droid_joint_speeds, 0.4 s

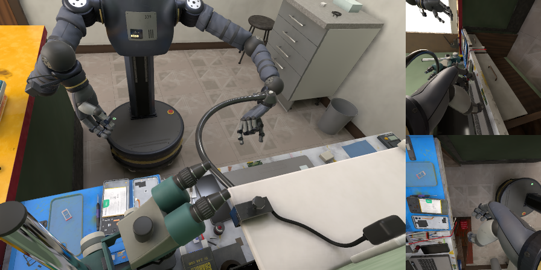R joints 57 28 -24 97 61 -112 170, 608 -177 898, 57 66 -50, -33 -38 -87, 45, tips 10 27 124, 21 87 125, 4 87 126, -12 87 122, -28 90 109. L joints 60 58 -58 79 114 -43 -105, 676 308 809, 74 -5 -67, 0 100 -8, 41, tips 15 -11 125, 21 -89 126, 6 -43 74, -10 -40 66, -21 -39 60. Torso joints 521. Camera 1109 -124 1427, -59 31 -74, 31 94 14

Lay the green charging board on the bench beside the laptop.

[0.00, 0.00, 0.00, 0.00, 0.00, 0.00, 0.00, 0.53, 0.000, 0.000, 0.000, 0.000, 0.000, 0.000, 0.000, 0.000, 0.000, 0.000, 0.000, 0.000, 0.000, 0.000, 0.000, -0.17, 0.37, 0.00, 0.50, 0.12, 0.31, -0.05, 0.57, 0.000, 0.000, 0.000, 0.000, 0.000, 0.000, 0.000, 0.000, 0.000, 0.000, 0.000, 0.000, 0.000, 0.000, 0.000, -0.002]
